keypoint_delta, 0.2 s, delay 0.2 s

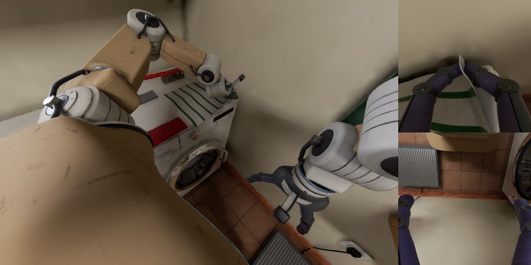R 193 381 86, 0 100 0, -61 0 79, 126, tips 0 -74 146, 0 74 147. L 174 382 599, 46 52 72, 56 46 -69, 0, tips 0 7 148, 0 -7 148. Camera 427, 0 76 65, 100 0 0

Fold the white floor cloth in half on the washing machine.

R500500500500500500500500500 L474454536504507490502511491t500482491i500525487
